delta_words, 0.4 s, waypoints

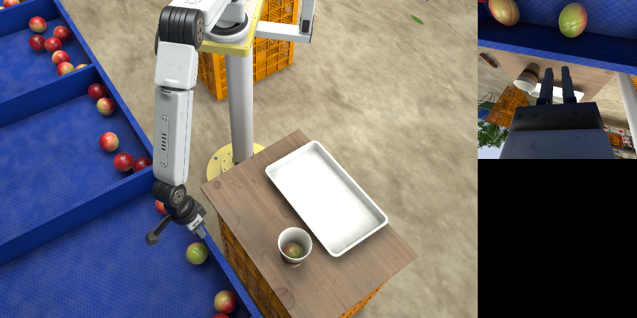R -134 982 412, 24 97 -8, -67 22 71, 13. Camera 1151, -3 84 54, 100 3 0

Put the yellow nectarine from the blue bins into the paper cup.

R left 65 down 64 near 3 tipaway 5 cw 10 tipright 18 open 55
